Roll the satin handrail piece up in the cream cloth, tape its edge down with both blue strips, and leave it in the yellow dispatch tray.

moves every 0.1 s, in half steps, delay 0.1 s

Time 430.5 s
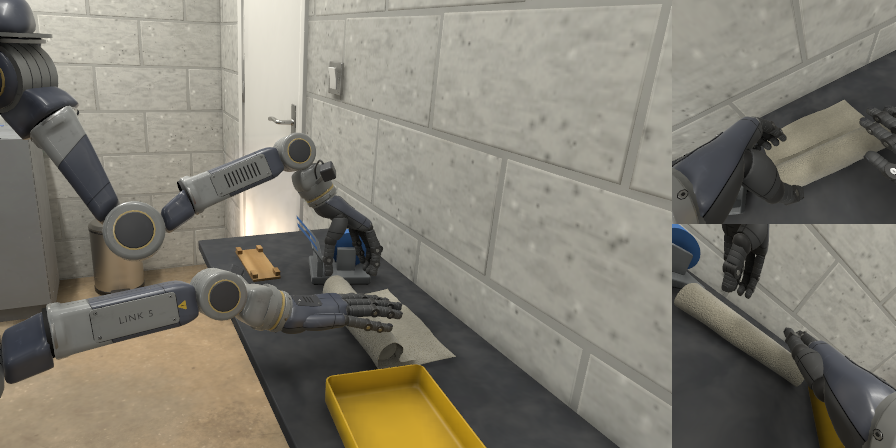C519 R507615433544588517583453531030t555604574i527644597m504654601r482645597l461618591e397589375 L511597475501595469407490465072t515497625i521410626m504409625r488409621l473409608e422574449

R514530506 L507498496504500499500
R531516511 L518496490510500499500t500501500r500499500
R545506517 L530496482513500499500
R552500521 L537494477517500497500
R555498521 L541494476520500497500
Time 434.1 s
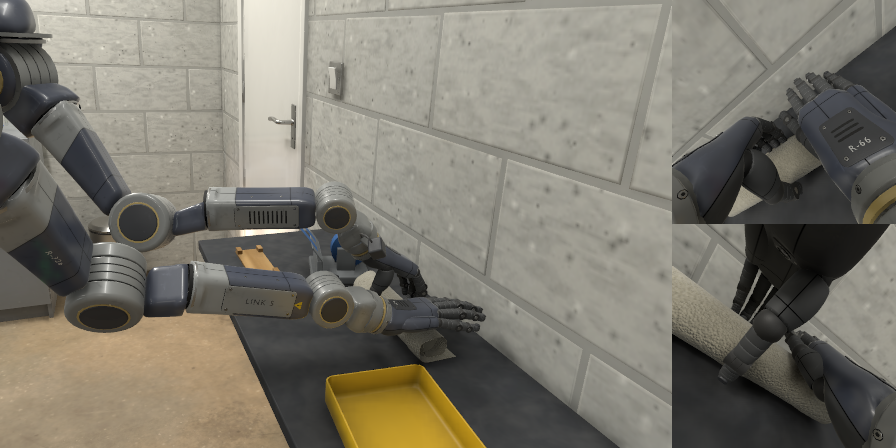C519 R545621448544588517582453531029t556604574i527644597m504653602r482645597l461621588e429576403 L532612464505600502407505463061t515492624i521416625m504416625r488416621l473414609e427569447

L499498499t500495500i500505500m500505500r500505500l500504500
Rt500499500 Li500505500m500504500
hold
Rt500500501 Lt500495500
Lt501491499i500504500m500503499r500506500l499504500
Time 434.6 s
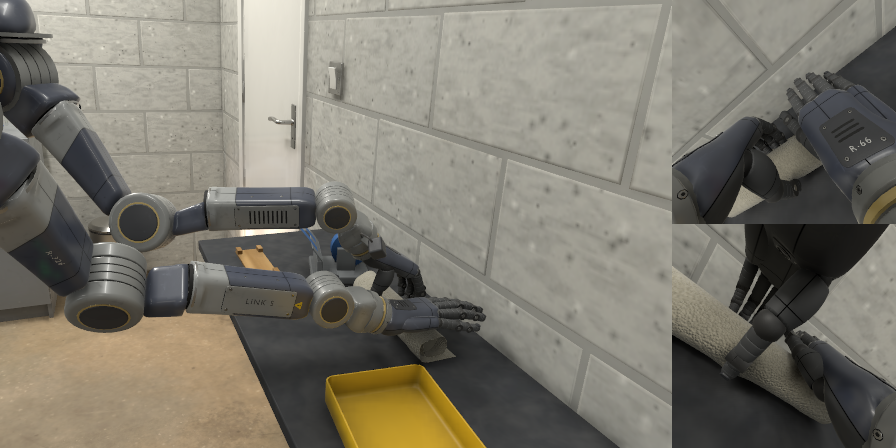C519 R545621448544588517582453531030t555604574i527644597m504653602r482645597l461621588e429576403 L532612464505600502407505463051t515488625i521422625m504422626r487422622l473422609e427569447

Lt501482498i500508499m500505499
Lt502474495i500513498m500508498l500503500
Rt499500500 Lr500504499l500502500
Lt502475495i500513498m501508498l500503500
Rt499500499 Lt502476496
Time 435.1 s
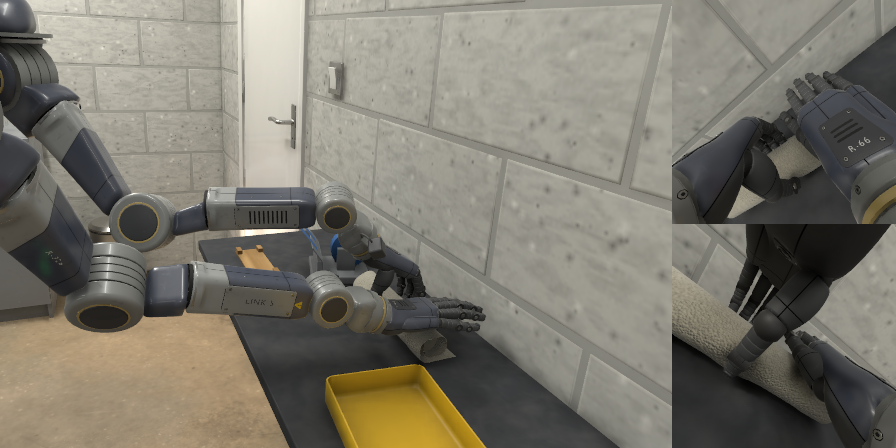C519 R545621448544588517582453531030t555604575i527644597m504653602r482645597l460621588e429576403 L532612464505600502407505463047t515485624i521424625m504423626r487423622l472425609e427569447

Lt501477496r500503499
Lt501478496i499512498l500503500
Rt500501500 Lt501480497i499511499
R494504500t501500500 Lt501481497i500510499m500507499r500502500
R494494500t499500500 L499498499500498500500t501482498
R493482499 Lt501483498i500509499
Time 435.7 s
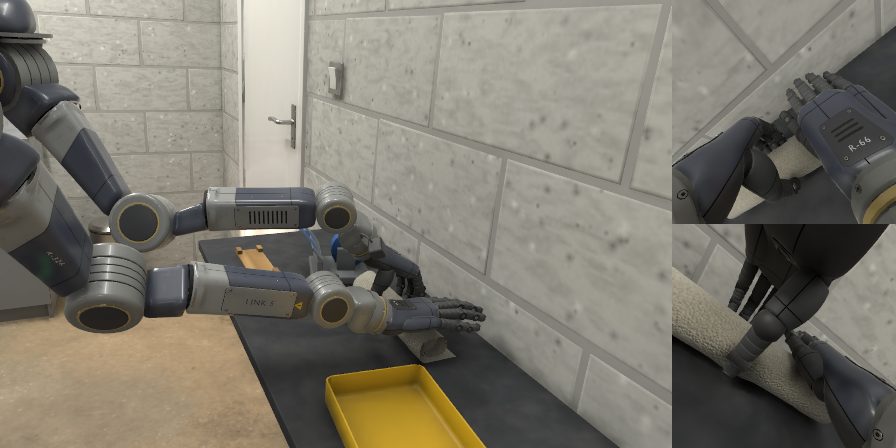C519 R545621448544588517582453531029t555604574i527644597m504653602r482645597l460621588e429576403 L532612464505600502407505463047t515486624i521424626m504424626r487423621l472426609e427569447

R489468497t499500500 L496496499t501484498m500506499
R479458493 L494490497t501484498i500508499
R458464483 L489482494
R434478473t501500500e441528472 L480476492499500501500t501485498i500507499
R415488466e428534456 L469476489497502506500
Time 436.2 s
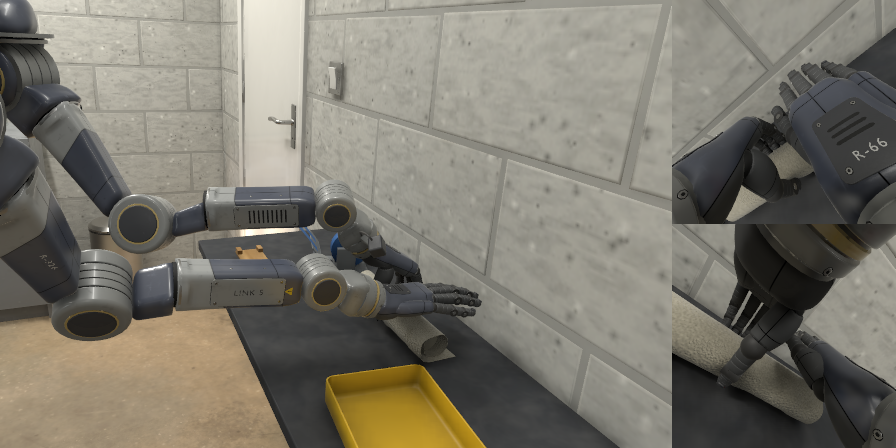C519 R540613446544588517583453531029t553604574i527644597m504653602r482645597l460621588e423579401 L532611463505600502407505463048t516487625i521424626m504424626r487424621l472427609e426569446

R404496463e425536436 L460480486497502508500t500486498
R401502460t501500500l500499500e429534418 L451486482497502511500l500501500
R404504460 L445492479496502513500
R411502465e475528376 L449494480496502513500e483510486
R421500469l499504495e518520349 L453496484496502513500e486506486
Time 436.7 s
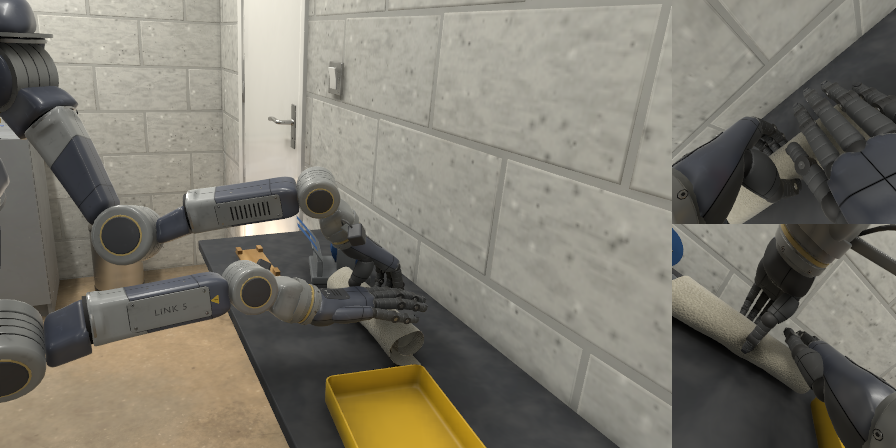C519 R513612435544588517582453531029t555604574i527644597m504653602r482645597l461619590e403590372 L518608458495600499407495465048t516487625i521424626m504424626r487424621l472428609e420574443

R425498467e559504333 L455496483496502513500
R419500465e564486349 L452498480496502513500
R412504463e540474384 L449496480496502513500
R408506465499502501500e523472410 L443496480494502514500
R414504467 L441496480494504514500
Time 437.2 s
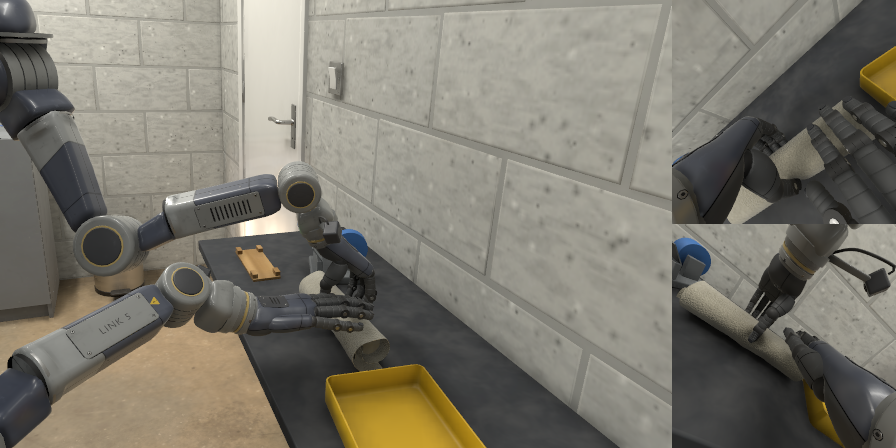C519 R493612427544588517582452531029t555604574i527644597m504653602r482645597l460620588e414588339 L506608453485599495407484466048t516487625i521424626m504424626r487424621l472428609e415577441

R436504476 L442498479494504514500
R462506484 L448498482496502513500
R482516493 L456502484494502511500
R494526497 L465508490496502510500
R497532500 L477512494
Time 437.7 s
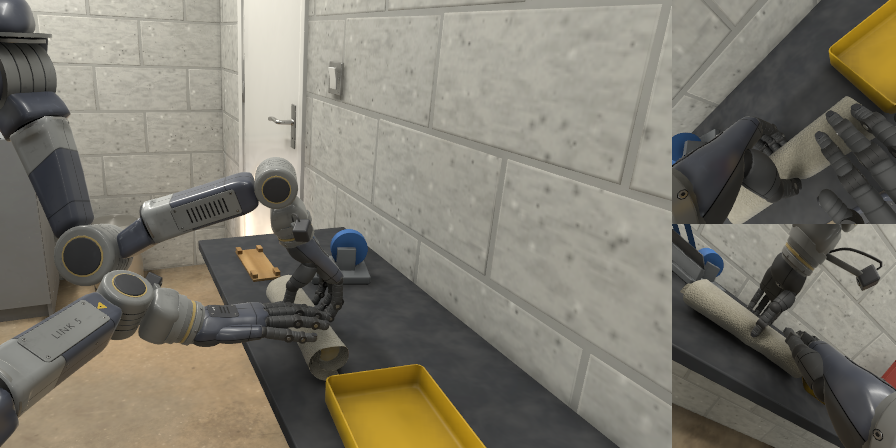C519 R479613422544588517583453531029t555604574i527644597m504653602r482645597l460621588e417583327 L491608448473596491409472470048t516487625i521424626m504424626r487424621l472428609e409580440

R497532500 L489514497
R497530500 L494510497
R497524500 L496506499
R499512501
Lt500485498
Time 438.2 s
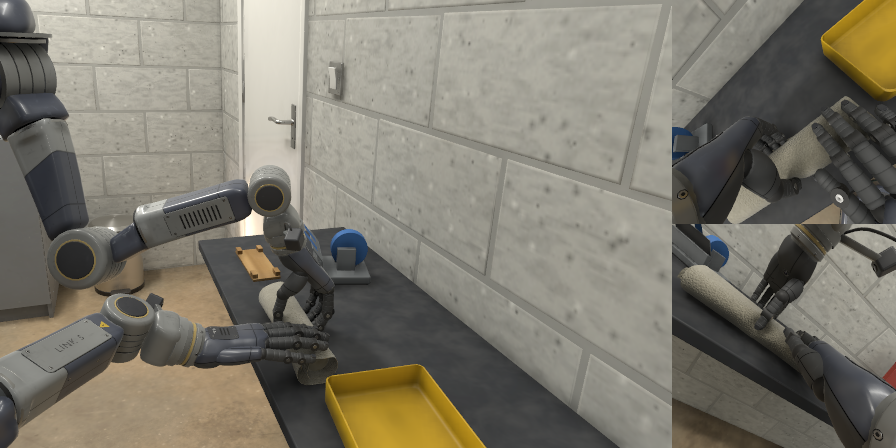C519 R479622421544588517583453531030t555604574i527645595m504653601r482645597l460621588e417583328 L488612447471595490409470471048t516487624i521424626m504424626r487424621l472428609e406582441

R497502500i500498503m500500501
Ri500497503
Ri500496504
L497502500
Ri501496504 L497502500501498499500t499489499i500506499m500504499r500501500l500498500
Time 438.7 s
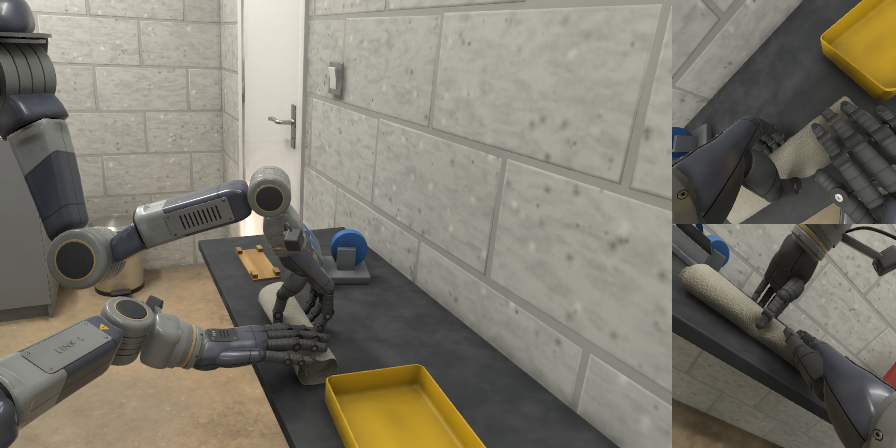C519 R479622422544588517583453531030t555604574i526645595m504654601r482645597l460621588e417583328 L488612447471595491409469471048t516487624i521424626m504424626r487424621l472428609e406582441

Ri501496505m500499501 L497500500500498497500t499495499i500500499m500499499r500498500l500493500
L497500500501498496500t499498500i500497500m500497500r500496500l500491500
L497498500503496494500t499501500i500495500m500494499r500494500l501492500
Ri500495505 L497496500501496493500i500495500r500495500l500494500
Ri500495506 L499496501501498493500t500503500i500494500m500494500r500495500l501496500
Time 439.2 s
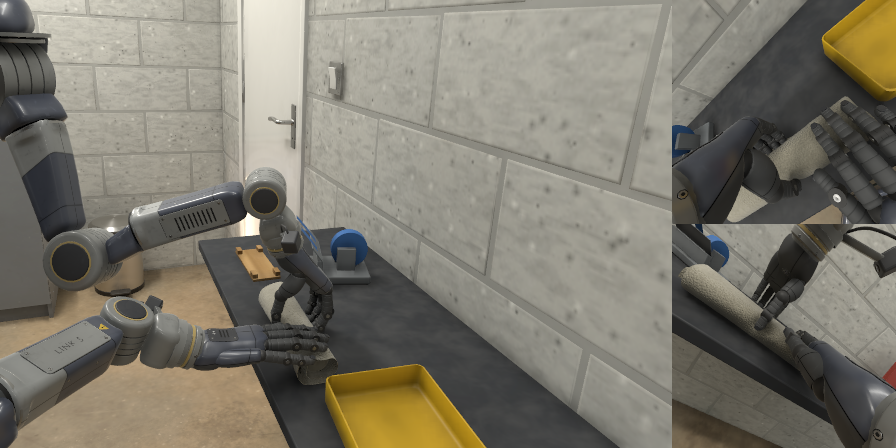C519 R479622421544588517582453531030t555604574i527645595m505653602r482645597l460621588e417583328 L488612447474596491409473468053t515488624i521420626m504420626r487420621l472419609e405583441

L499496501501498493500i500497500m500497500l500496500
L497492500503498494500t500505500i500496500m500496500r500495500
Ri500495506 L497480500503498494500
L499468501t500505500i500495500m500495500r500495500l500494499
Ri500494506 L497454503t500503500
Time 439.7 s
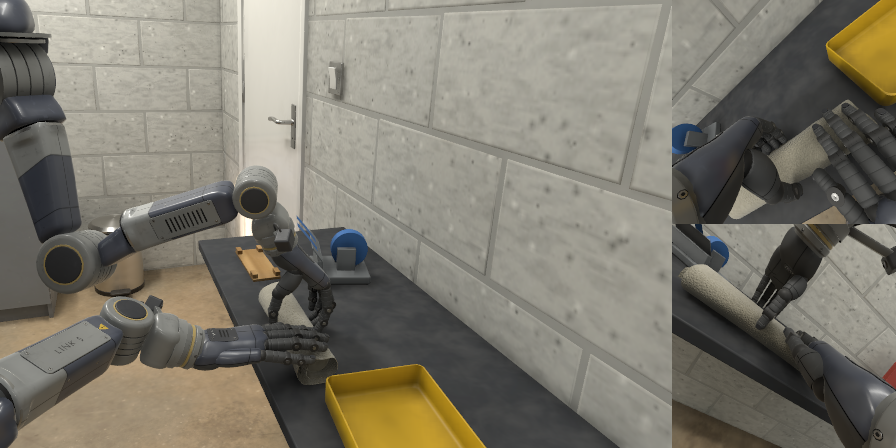C519 R479622422545588517582452531030t555604574i527644596m505653602r482645597l460621588e417583328 L488609447480598493408479466066t515494624i521413625m504413625r487412622l473413609e403583441

L496444507i500497500m500497500r500497500
L489436523l500499500
L484436535
L484448535
Ri501495506 L489464528
